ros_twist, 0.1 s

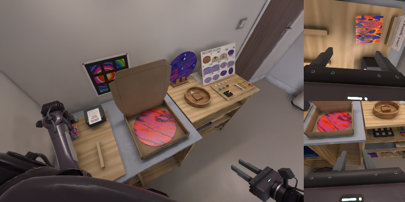R 368 -288 1002, 58 58 -57, 71 -71 0, 38. L 323 571 924, 0 9 -100, 72 69 6, 109. Base. Head 17 49. Camera 128 22 1580, 63 20 -75, 30 -95 0

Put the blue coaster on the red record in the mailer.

right_twist: {linear: {x: -0.001, y: 0.004, z: 0.002}, angular: {x: -0.03, y: 0.00, z: 0.00}}
right_gripper: {position: 0.038}
left_twist: {linear: {x: -0.024, y: 0.224, z: -0.062}, angular: {x: -0.25, y: 0.01, z: 0.36}}
left_gripper: {position: 0.109}
cmd_vel: {linear: {x: 0.000, y: 0.000}, angular: {z: 0.00}}
head: {pan: 0.00, tilt: 0.00}
